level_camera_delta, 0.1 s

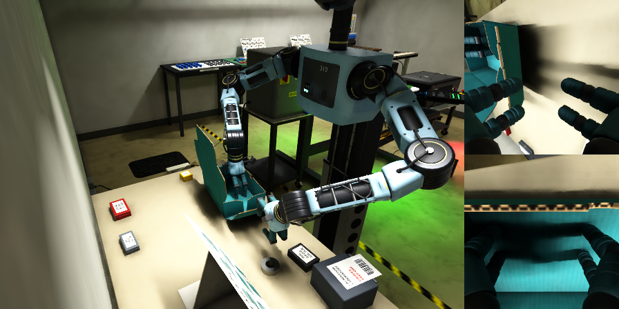R 8 673 1010, 0 100 0, 39 0 -92, 95, tips 19 -56 131, 19 55 131, -19 55 131, -19 -56 131. L 103 606 716, -25 74 62, 28 67 -69, 38, tips 18 27 111, 19 -27 112, -19 -27 112, -19 27 111. Base. Camera 689, 0 46 89, 100 1 0

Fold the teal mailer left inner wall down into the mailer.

R500511502500500500498t500501501i500499500m500496501r500507501 L498504502500500500501t500502501i500498502m500498501r500501501 B500500500
